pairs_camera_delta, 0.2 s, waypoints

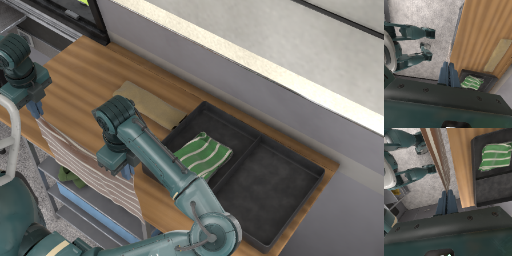R -145 100 1186, 2 61 79, 61 -63 47, 2. L -383 -40 1297, 2 60 80, 60 -64 47, 2. Base. Camera 1290, 0 -63 -78

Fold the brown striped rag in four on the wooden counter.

R: position x=+0 y=+0 z=+0 rotation rx=+0.1 ry=+0.0 rz=+0.0 grip=-2 | L: grip=-2
